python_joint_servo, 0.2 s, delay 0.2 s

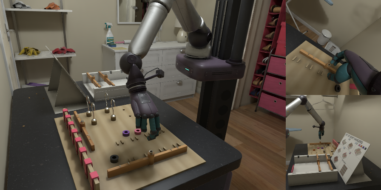R joints -32 55 6 81 50 39 -104, 456 419 849, 0 0 -100, -18 98 0, 33, tips 15 23 125, 23 71 125, 6 71 125, -10 40 66, -22 39 59. Torso joints 692. Base. Camera 649 987 1223, -27 -89 -37, -96 28 3
arm.servo_j([-0.557, 0.960, 0.101, 1.416, 0.869, 0.677, -1.822])
arm.gripper.move(0.033)
arm.move_thumb(0.015, 0.023, 0.125)
arm.move_index(0.023, 0.071, 0.125)
arm.move_middle(0.006, 0.071, 0.125)
arm.move_ring(-0.010, 0.040, 0.066)
arm.move_little(-0.022, 0.039, 0.059)
torso.move(0.692)
base.move(0.000, 0.000, 0.000)

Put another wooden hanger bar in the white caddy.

arm.servo_j([-0.600, 1.055, 0.119, 1.315, 0.857, 0.657, -1.803])
arm.move_little(-0.021, 0.039, 0.059)
